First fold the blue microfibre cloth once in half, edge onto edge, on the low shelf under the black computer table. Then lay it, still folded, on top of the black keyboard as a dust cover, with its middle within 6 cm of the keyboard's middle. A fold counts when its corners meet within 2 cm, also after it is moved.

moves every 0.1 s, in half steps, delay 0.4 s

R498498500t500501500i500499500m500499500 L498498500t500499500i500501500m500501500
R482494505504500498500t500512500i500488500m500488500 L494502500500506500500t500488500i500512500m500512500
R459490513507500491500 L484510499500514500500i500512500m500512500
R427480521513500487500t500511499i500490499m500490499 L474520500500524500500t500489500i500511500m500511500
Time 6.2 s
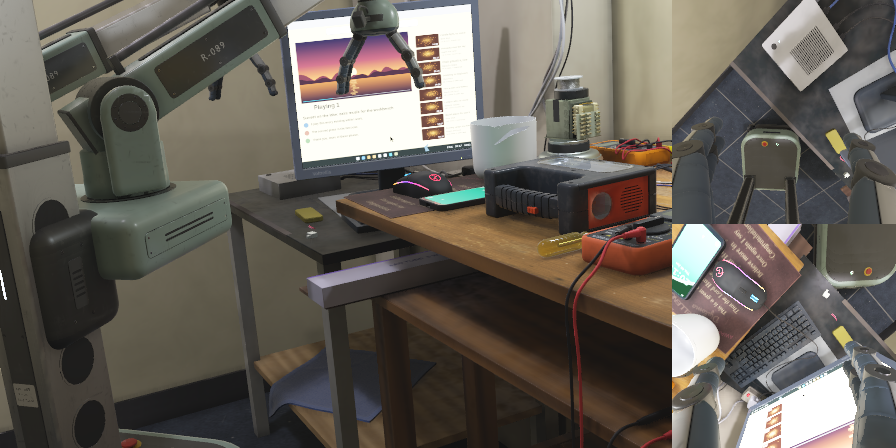C514 R518529616500600500407500536126t500425646i512574647m488574647e497479605 L444532702500600500593500463126t500575645i512426647m488426647e427479685

R402470527517502483500t500507499i500490499m500490499 L464528500500530500500t500493499i500511499m500511499
R386462532519502483500t500506500i500489500m500489500 L460534501502536498500t500494500i500511500m500511500
R380458534519504485500t500506500i500488500m500488500 L456536501502538498500t500494500i500511500m500511500
R380456538517504487500t500506500i500488500m500488500 L456536499502538498500t500494500i500512500m500512500
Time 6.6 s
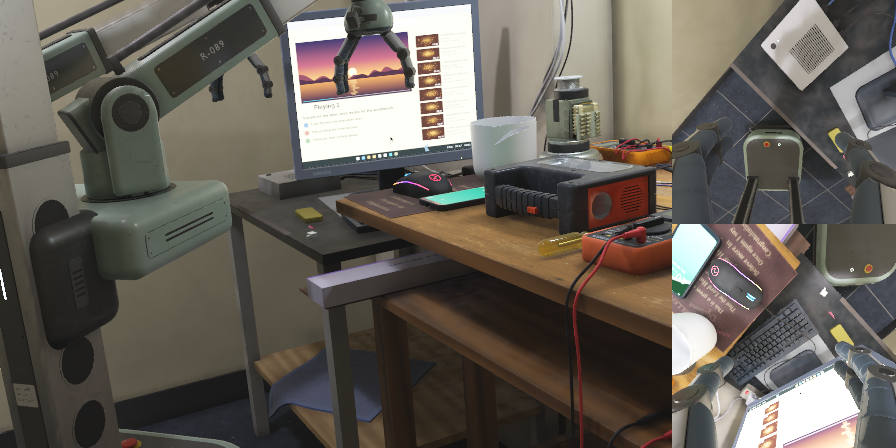C514 R514528617503600503407502536110t500436646i512562647m488562647e494478604 L443533702500600500591500459110t500564646i512437647m488437647e427479685

R381458540515506489500t500507500i500488500m500488500 L458534499500538500500t500493500i500512500m500512500
R385460550513510491500t500508500i500488500m500488500 L458534499500538500500t500492500i500512500m500512500
R390464560512516493500t500509500i500495500m500495500 L458536501500540500500t500491500i500505500m500505500
R397474571510524495500t500509500i500495500m500495500 L456538499502542500500t500491500i500505500m500505500
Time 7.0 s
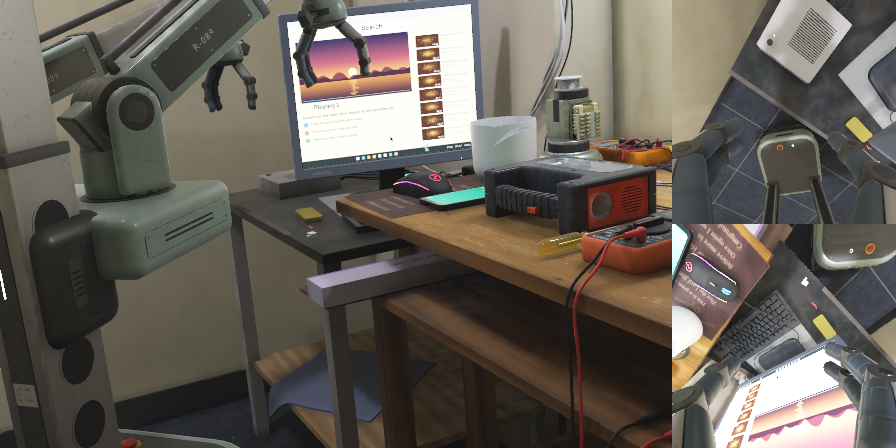C514 R495522623513598513408507539089t500444646i512550647m488550647e473476602 L436539702501600501581500441090t500557646i512449647m488449647e420484684

R399488573506532498500t500509500i500497500m500497500 L454540499502544500500t500491500i500504500m500504500
R405512569502538502500t500509500i500497500m500497500 L452540499502542500500t500491500
R414536560498540504500t500502500i500495500m500495500 L452538499502542500500t500498500i500505500m500505500
R425560549495542508500t500510498i500489498m500489498 L456538499500542500500t500490498i500510498m500510498
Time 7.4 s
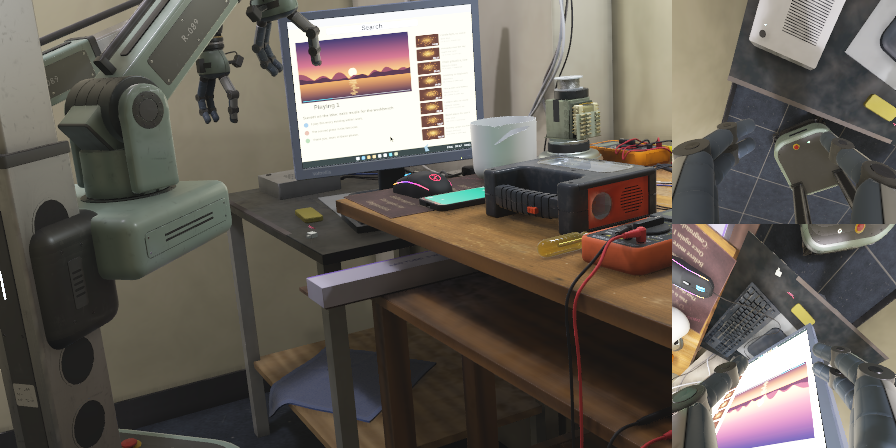C514 R476516632521596519411510545069t500453646i512539647m488539647e453473604 L429545702501600501565500424069t500547646i512461647m488461647e414490683

R435574539493542511500t500505499i500496499m500496499 L458536499500540500500t500496499i500503499m500503499
R440584530491542511500t500501500i500503500m500503500 L460534499500538500500t500498500i500497500m500497500
R444588524489542511500 L460534499502536500500
R445592520487542513500 L460532499502536498500
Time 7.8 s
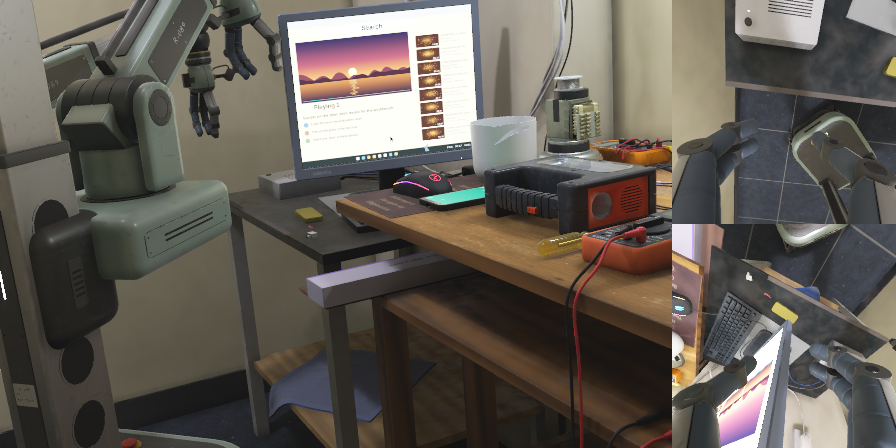C514 R460518643524596515424509564057t500461646i512535647m488535647e439474614 L421552702502600502544501410057t500539646i512466647m488466647e406496682

R445594516487542513500 L460532499502536500500
R443598512487542513500 L462532499500536500500
R442598508487542513500 L462532499500536500500
R442600504487542513500 L462532499500536500500
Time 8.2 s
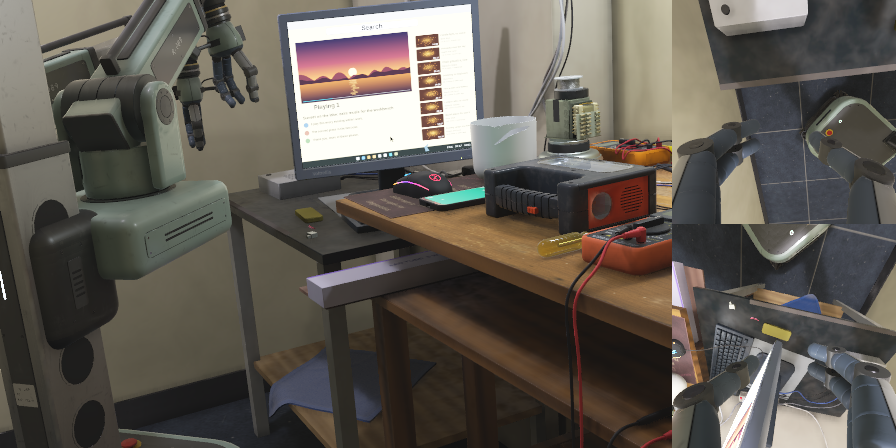C514 R450533648521598503441510580054t500464645i512534646m488534646e431484624 L414558702502600502522501402053t500536645i512465646m488465646e399501681

R442600502487542513500 L464532499502536500500
R444592500489538513500 L466530498502532500500
R452580499491534511500 L470524500502528500500
R468554498494524506500 L480516499500518500500
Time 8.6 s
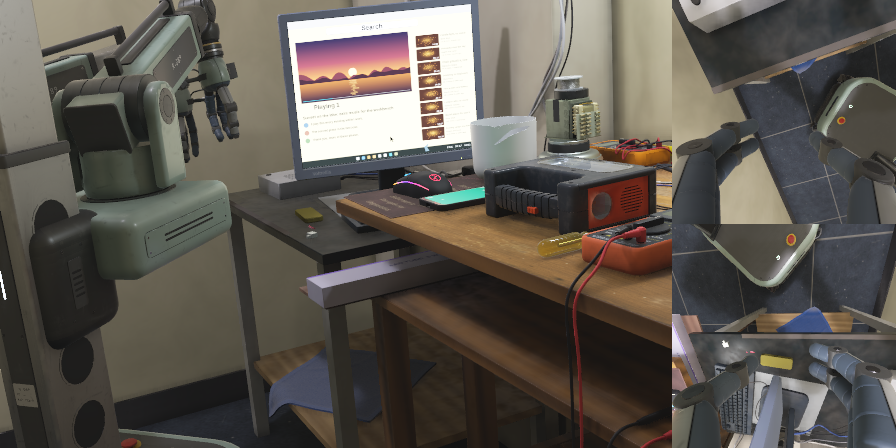C514 R440550650513599491462514592055t500463645i512535646m488535646e427496632 L407564701503600501500501400054t500536645i512465646m488465646e393506680

R482528499 L490508499500510500500
L496502500
R498500500
hold
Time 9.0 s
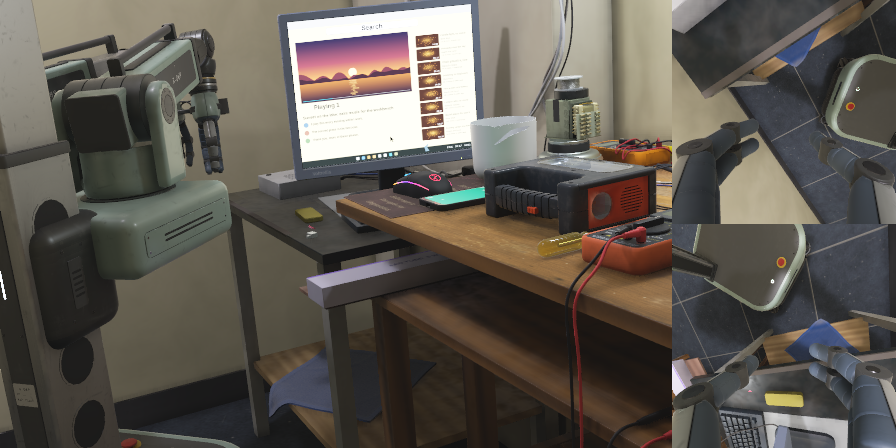C514 R430566650504598482482518597055t500463645i512535646m488535646e425509636 L402569701504600502482502402054t500536645i512465646m488465646e387511679

hold
hold
hold
hold
hold
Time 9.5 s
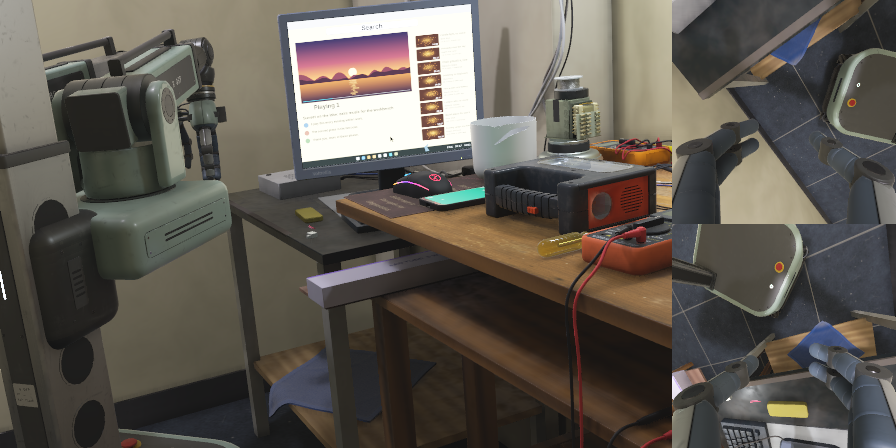C514 R429568649502598481486519597055t500463645i512535646m488535646e424512636 L401570701504600501479502402054t500536645i512465646m488465646e386512679

hold
R500504500e502506500 L500504500e500506500
R500514500e502516500 L500514500e500516500
R500528500e502528500 L500528500e500530498
R500540500e502540500 L500540500e500540500
R500552500e502550500 L500552500e500550500
R500552500e502550500 L500552500e500550500
R500542500e502544500 L500542500e500544500
R500542500e502544500 L500542500e500544500
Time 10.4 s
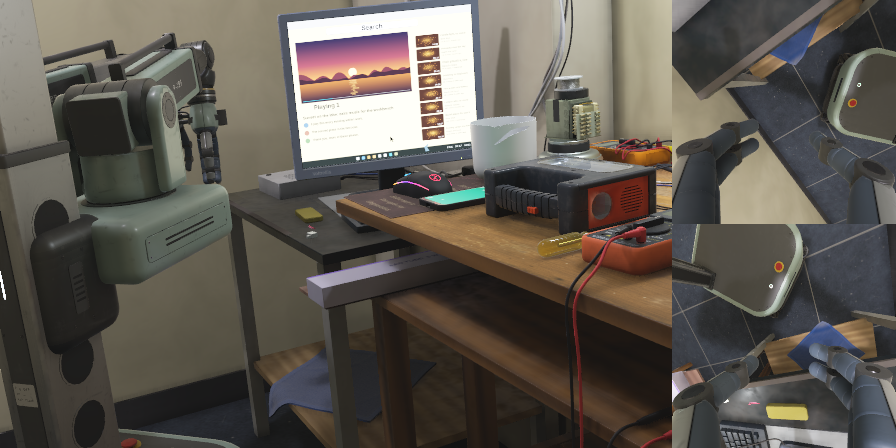C514 R429570649502598481486519597055t500463645i512535646m488535646e424514636 L401572701504600501479502402054t500536645i512465646m488465646e386514679

R500542500e502544500 L500542500e500544500
R500544498e502546500 L500544500e500544500
R500542500e502544500 L500542500e500544500
R500546500e502548500 L500546500e500548500
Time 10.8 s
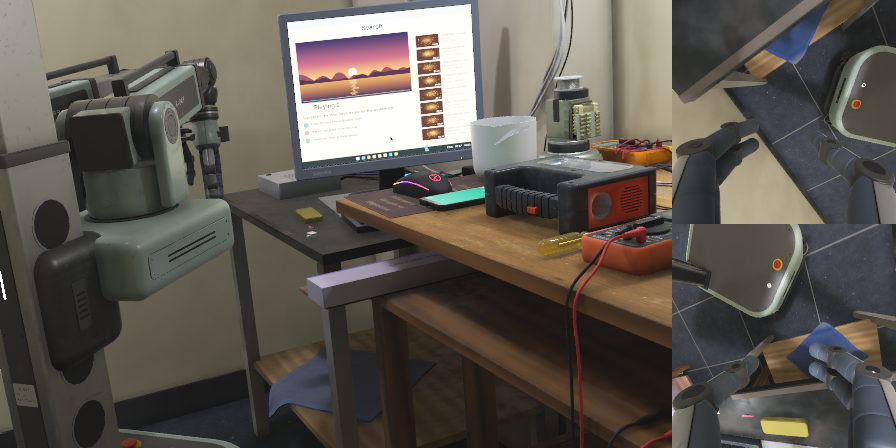C514 R429579649502598481486519597055t500463645i512535646m488535646e424522636 L401581701504600501479502402054t500536645i512465646m488465646e386522679

R500546500e502548500 L500546500e500548500
R500546500e502548500 L500546500e500548500
R500548500e500550500 L500548500e500550500
R500552500e500554500 L500550500e500552500
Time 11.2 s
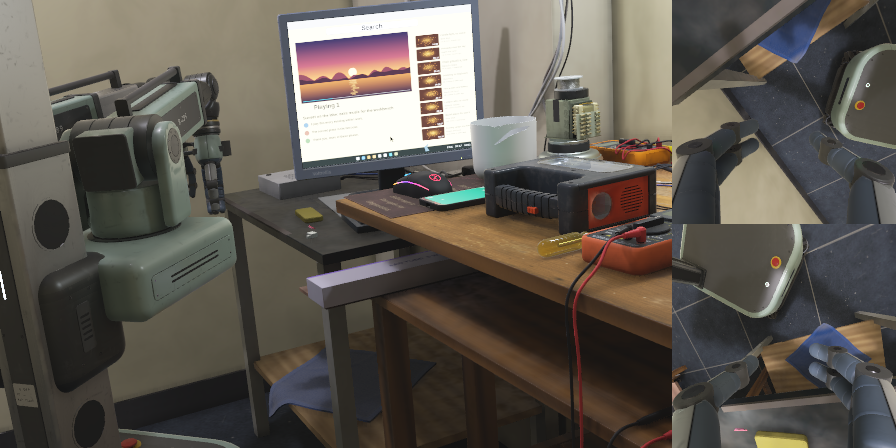C514 R429587649502598481486519597055t500463645i512535646m488535646e424530636 L401588701504600501479502402054t500536645i512465646m488465646e386530679

R500552500e500554500 L500552500e500554500
R500552500e500554500 L500552500e500554500
R500554500e502554500 L500554500e500556500
R500552500e502554500 L500552500e500554500
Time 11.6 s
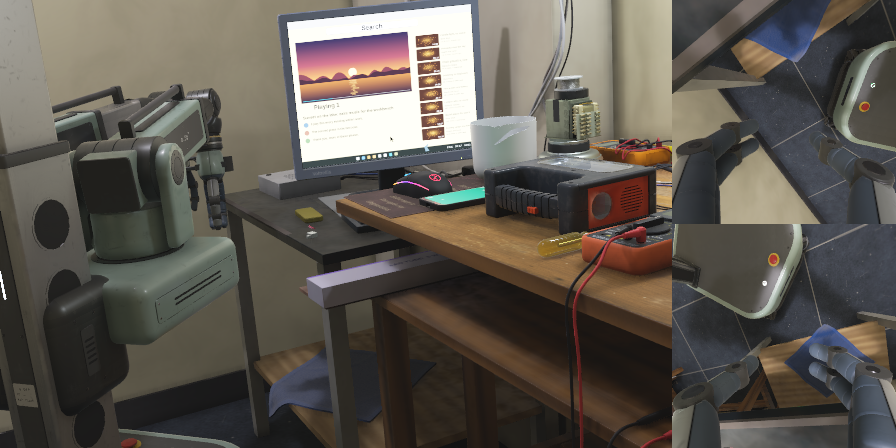C514 R429595649502598481486519597055t500463645i512535646m488535646e424538636 L401597701504600501479502402054t500536645i512465646m488465646e386538679

R500552500e502554500 L500552500e500552500
R500550500e500552500 L500550500e500552500
R500550500e500552500 L500550500e500552500
R500550500e500552500 L500550500e500552500
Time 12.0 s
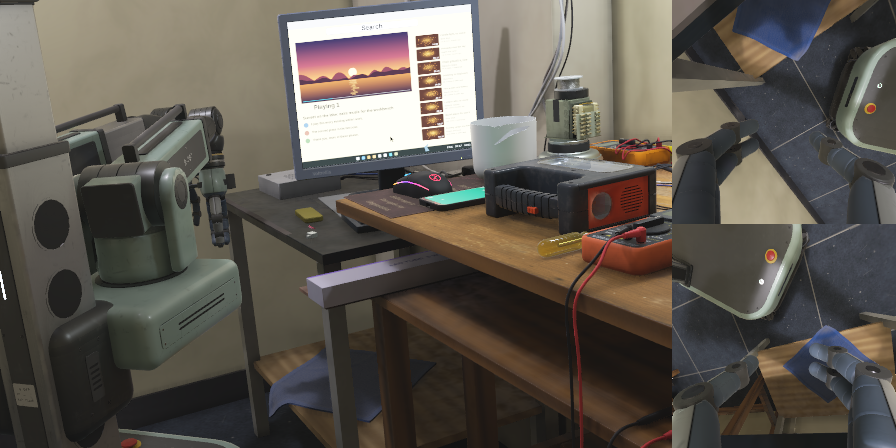C514 R429604649502598481485519597055t500463645i512535646m488535646e424548636 L401606701504600501479502402054t500536645i512465646m488465646e386548679

R500546500e500548500 L500546500e500548500
R500536500e500540500 L500536500e500540500
R500524500 L500524500
hold
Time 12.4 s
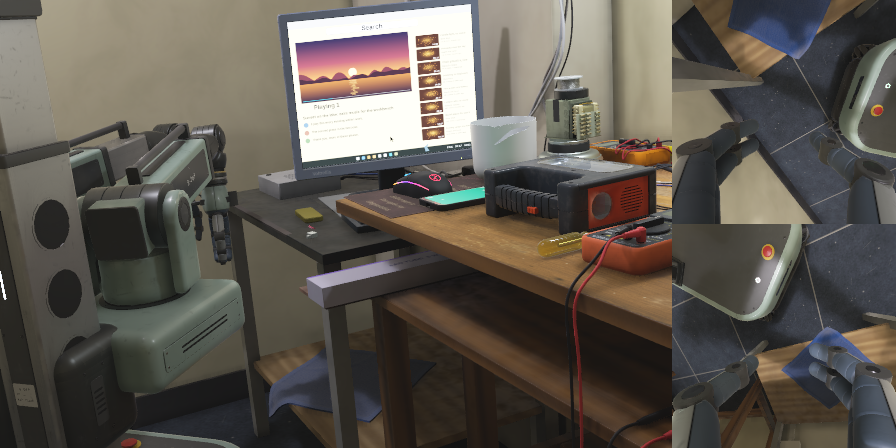C514 R429613649502598481486519597055t500463645i512535646m488535646e424557636 L401615701504600501479502402054t500536645i512465646m488465646e386557679

R500502500
hold
hold
hold
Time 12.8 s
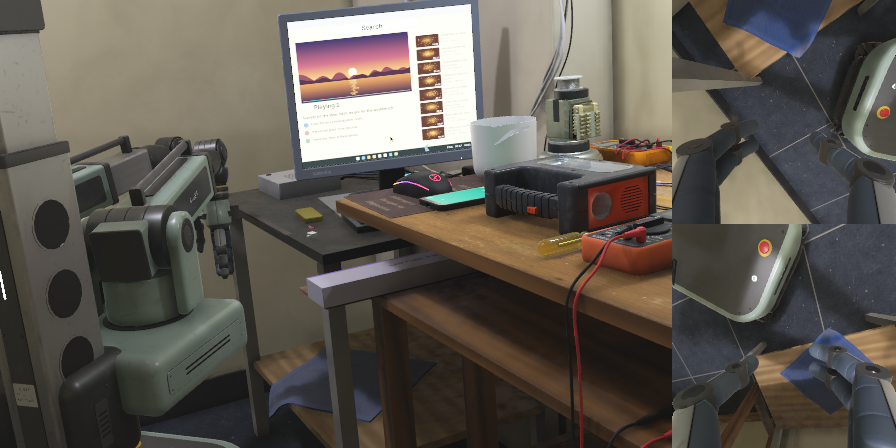C514 R429620649502598481485519597055t500463645i512535646m488535646e424564636 L401622701504600501479502402054t500536645i512465646m488465646e386564679

hold
R500506500e500508500 L500506500e500508500
R500518500e500520500 L500516500e500518500
R500530500e500532500 L500530500e500532500
R500542500e500544500 L500542500e500542500
R500552500e500552500 L500552500e500554498
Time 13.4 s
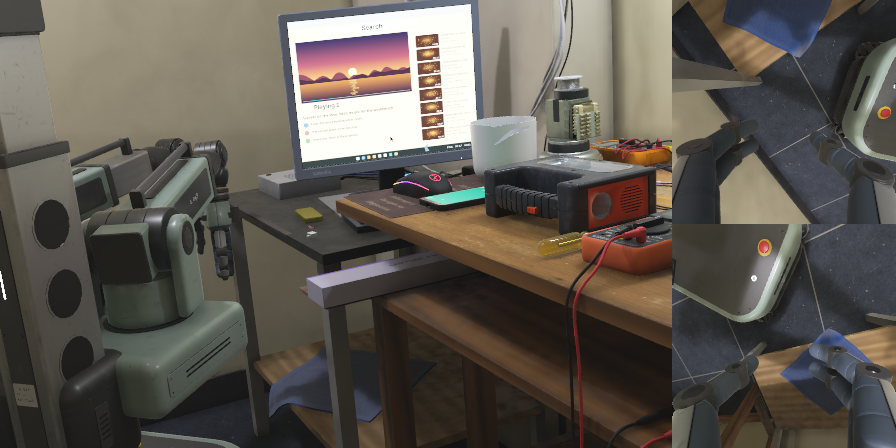C514 R429621649502598481486519597055t500463645i512535646m488535646e424565636 L401623701504600501479502402054t500536645i512465646m488465646e386565679

R500564500e500562500 L500564500e500562498
R500558500e500558500 L500558500e500558498
R500556500e500556500 L500556500e500556498
R500552500e500552500 L500550500e500552500
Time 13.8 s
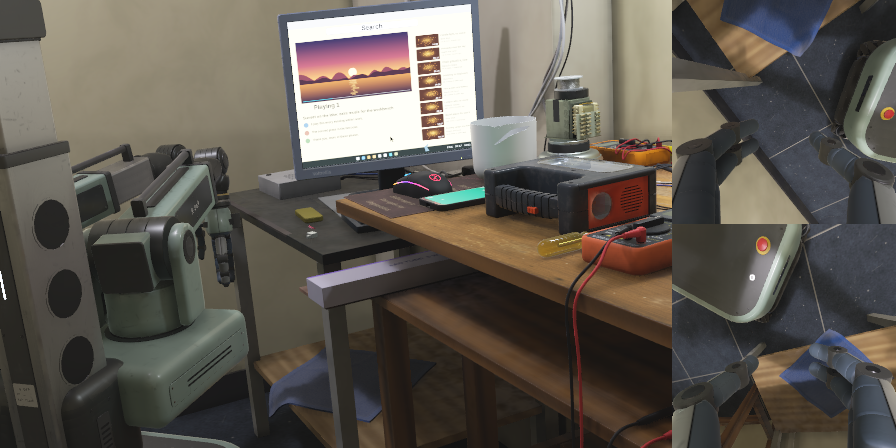C514 R429625649502598481486519597055t500463645i512535646m488535646e424569636 L401627701504600501479502402054t500536645i512465646m488465646e386569679

R500550500e500550500 L500548500e500550498
R500550500e500550500 L500550500e500550500
R500542500e500544500 L500542500e500544500
R500544500e500544500 L500544500e500546498
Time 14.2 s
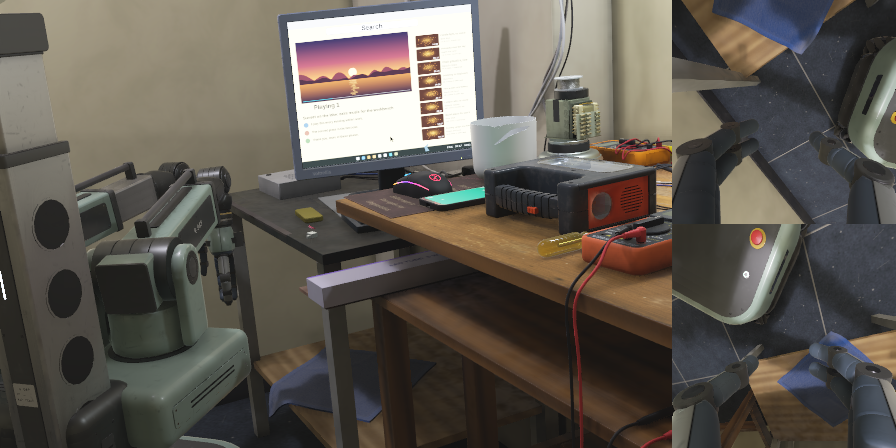C514 R429636649502598481486519597055t500463645i512535646m488535646e424579636 L401637701504600501479502402054t500536645i512465646m488465646e386579679

R500544500e500546500 L500544500e500546500
R500546500e500548500 L500546500e500548498
R500548500e500550500 L500548500e500550498
R500548500e500552500 L500550500e500552498
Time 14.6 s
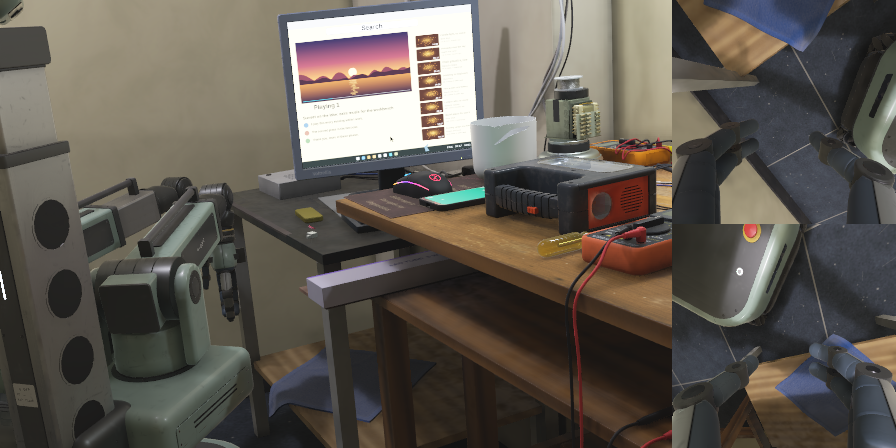C514 R429644649502598481486519597055t500463645i512535646m488535646e424588636 L401646701504600501479502402054t500536645i512465646m488465646e386588679

R500554500e500554500 L500554500e500556498
R500552500e500554500 L500552500e500554498
R500556500e500556500 L500554500e500556498
R500554500e500556500 L500554500e500556498
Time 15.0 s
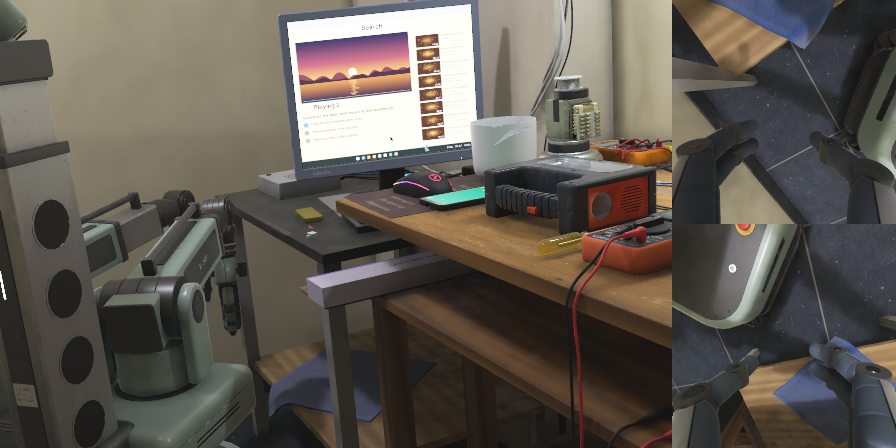C514 R429652649502598482486519597055t500463645i512535646m488535646e424596636 L401654701504600501479502402054t500536645i512465646m488465646e386596679

R500556500e500558500 L500556500e500558498
R500552500e500554500 L500554500e500556498
R500546500e500550500 L500546500e500550500
R500534500e500538500 L500534500e500538500
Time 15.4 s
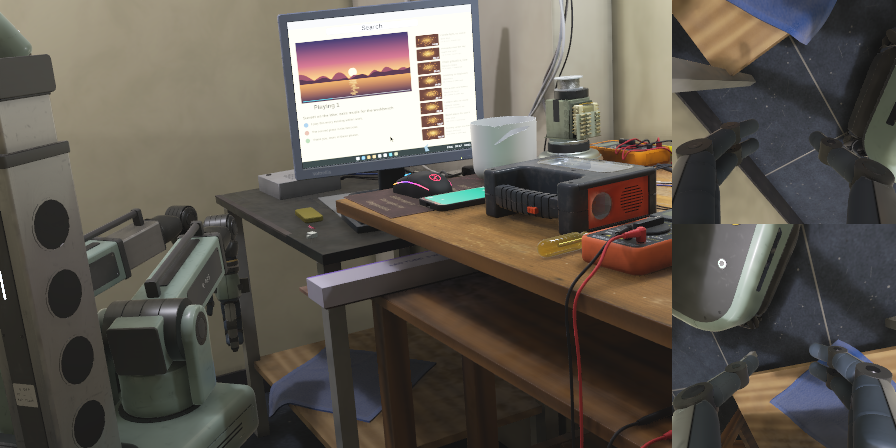C514 R429662650502598481486519597055t500463645i512535646m488535646e424605636 L401663701504600501479502402054t500536645i512465646m488465646e386605679

R500522500 L500520500
hold
hold
hold
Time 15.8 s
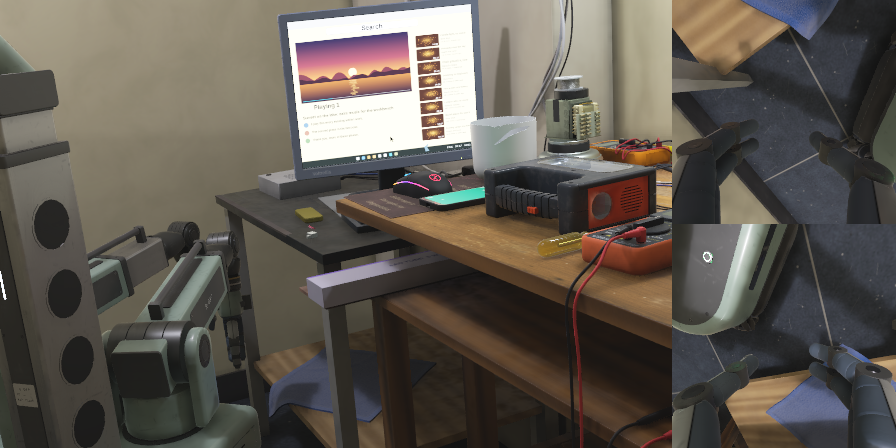C514 R429671650502598481486519597055t500463645i512535646m488535646e424615636 L401673701504600501479502402054t500536645i512465646m488465646e386615679

hold
hold
R521510507502506500500t500505500i500495500m500495500 L516506497500504500500t500499500i500501500m500501500
R545522515504514498500 L536514494500508500500t500493499i500505500m500505500
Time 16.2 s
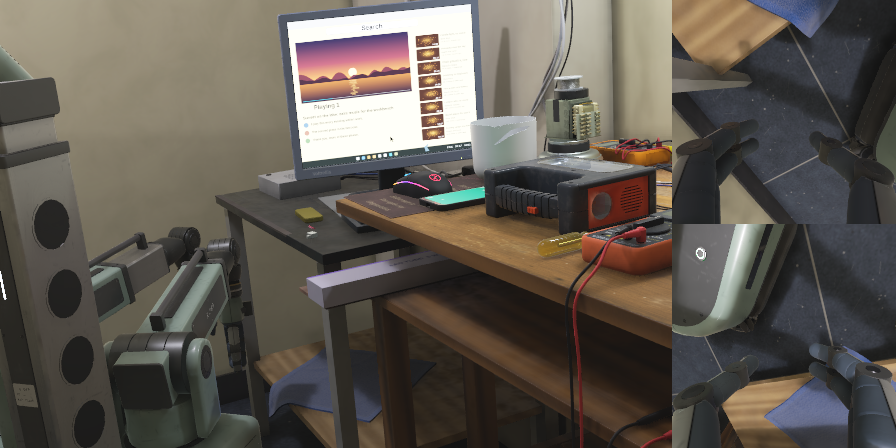C514 R429674650502598481485519597055t500463645i512535646m488535646e424618636 L401675701504600501479502402054t500536645i512465646m488465646e386617679

R578536525504522498500t500502500i500499500m500499500 L560522492500512500500t500495500
R598542531506528496500t500510498i500493499m500493499 L573528489498514498500t500493499i500506499m500506499
R611542534508530495500t500504500i500497500m500497500 L583530488498514498500t500484496i500513497m500513497
R615540534508532495500t500510498i500492499m500492499 L585532488498516498500t500501500i500500501m500500501
R617536536508532495500t500496501i500502501m500502501 L586532490500516498500i500497501m500497501
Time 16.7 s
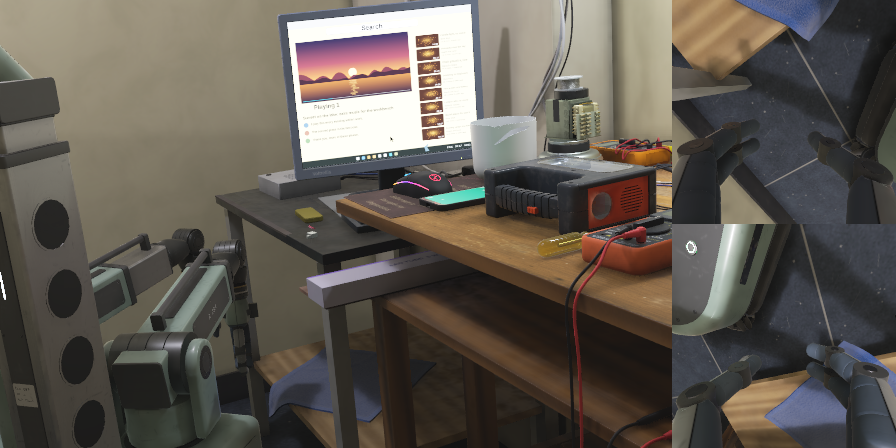C514 R433676651502598482490518598048t500467645i512532646m488532646e426619637 L404677701504600501477502403049t500533645i512467646m488467646e388618679

R617534536508532495500 L586530494500516498500
R619532536510532497500 L586530496500516498500
R619530534510530497500 L586530498498514500500
R621528534510530497500 L584530498498514500500
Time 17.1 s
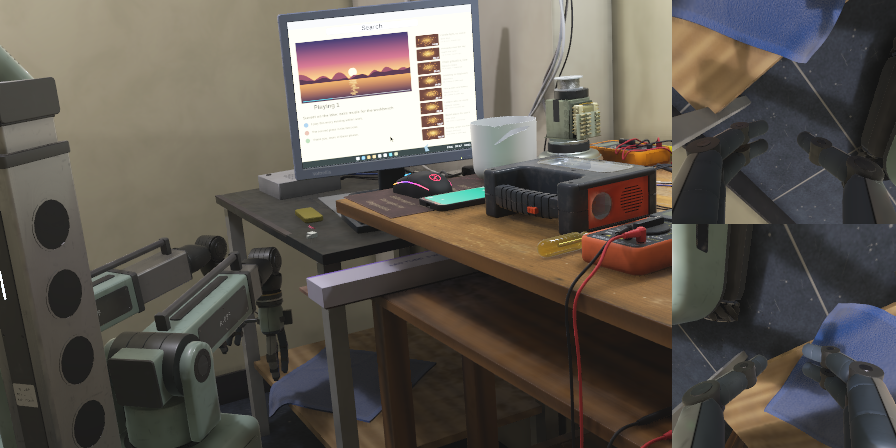C514 R452683657501599486508514599035t500474644i512527646m488527646e441624641 L418682699504600500468501405035t500525644i512474646m488474646e399622679

R621526534508530497500 L584530500498514500500
R621526534508530497500 L584530500500514498500
R621524534510530497500 L584528502500514498500
R618524532510528497500 L584528502500514498500
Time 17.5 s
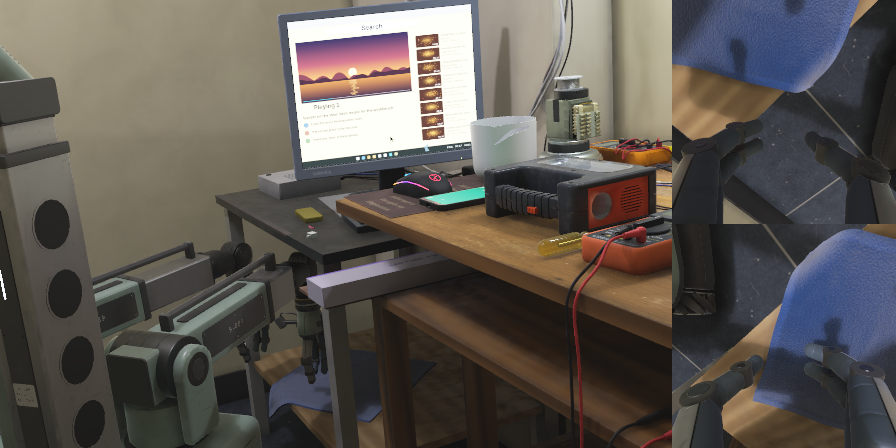C514 R472689663500600491527509596045t500469645i512530647m488530647e458628646 L433688698504600499460501409045t500532645i512470646m488470646e412627680

R614524530510528499500 L580530502498514500500
R594530526508522499500 L564534502498512500500
R568536519506514500500 L546538501500506498500
R535542510 L524542500500500496500
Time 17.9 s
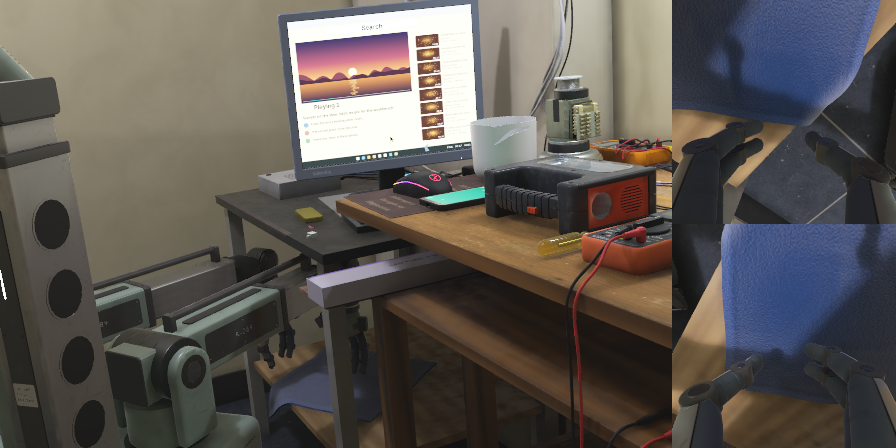C514 R493694669499600496544504590045t500468645i512530647m488530647e477632651 L448693698504600498452500412045t500532645i512470646m488470646e425631682

R514542503 L510542499500498494500
R502534500500498498500 L502534500498496494500
R500526498 L498526500498496494500
R498514498 L498514500
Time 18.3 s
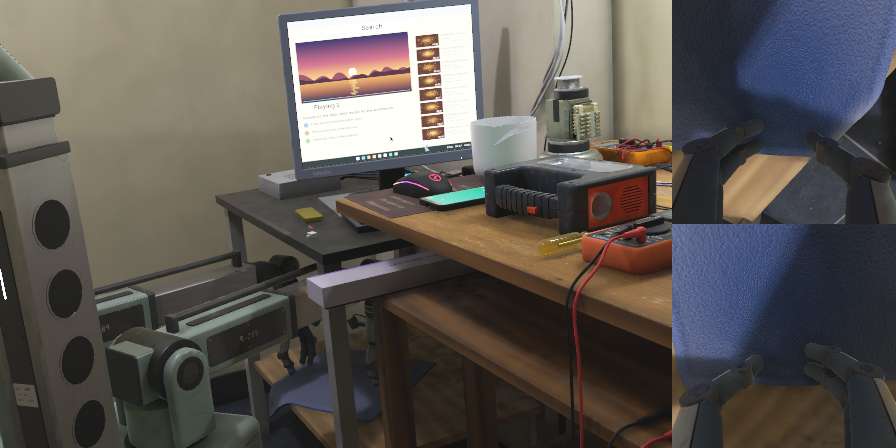C514 R509699673499600500554501584045t500468645i512530647m488530647e492636654 L458699698504600497447500415045t500532645i512470646m488470646e437636684

R498514498
hold
Lm500499501
Lt500497500i500503500m500502501
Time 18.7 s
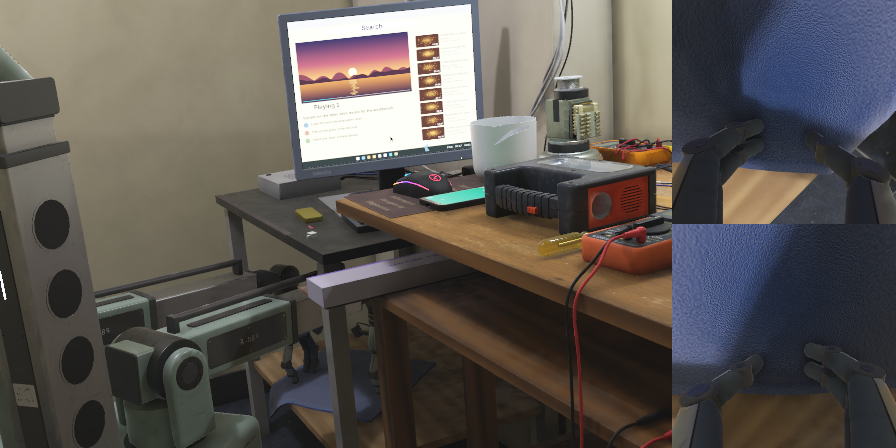C514 R510704674500600500554500584045t500468645i512530647m488530646e494641654 L459704698508600496449501414045t500532645i512470646m488470646e436641684

R500512500 L500510500498498500500t500493499i500505499m500504500
R510510503498496502500 L508508499496494496500i500506499m500505500
R524508506498494502500 L518504501493490490500
R545508513498494500500 L536504501493486486500t500498500
R564508520500494500500m500503501 L552504502493486484500i500501501m500501501
R574508523500494500500i500503501m500504501 L562504504495486484500
